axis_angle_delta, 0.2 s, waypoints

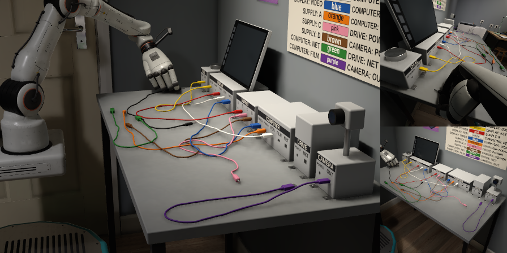R 644 237 798, 42 0 -91, -4 -100 -2, 5, tips 25 47 154, 25 86 156, 9 62 105, -14 57 94, -30 56 84. Base. Camera 189 -1816 1327, 23 92 -31, 97 -24 -1

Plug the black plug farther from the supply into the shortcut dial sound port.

position: -0.1 0.0 -0.3; rotation: -0.18 0.95 -0.24 0.2; gripper: 0.1; thumb: -0.1 0.4 0.1; index: 0.0 -0.4 0.1; middle: 0.0 0.0 0.0; ring: 0.0 0.0 0.0; little: 0.0 0.0 0.0
base: 0.0 0.0 0.0
